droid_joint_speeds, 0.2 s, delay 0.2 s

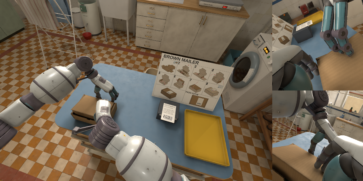R joints 75 26 -67 112 21 -67 67, 698 129 112, 14 31 -94, 95 23 22, 45, tips 21 25 154, 30 89 155, 6 93 155. L joints 81 27 -47 61 87 -85 -60, 826 162 60, -14 0 -99, -11 99 2, 60, tips 22 -18 153, 30 -98 155, 6 -98 154. Torso joints 468. Base. Camera 441 -116 730, 60 14 -79, 28 -96 5

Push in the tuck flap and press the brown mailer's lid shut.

[0.08, -0.05, -0.03, -0.14, 0.32, -0.15, -0.03, 0.75, 0.000, 0.000, 0.000, 0.000, 0.000, 0.000, 0.000, 0.000, 0.000, -0.01, 0.01, 0.00, 0.02, 0.00, 0.00, 0.01, 0.51, 0.000, 0.000, 0.000, 0.000, 0.000, 0.000, 0.000, 0.000, 0.000, 0.002, 0.000, 0.000, 0.00]
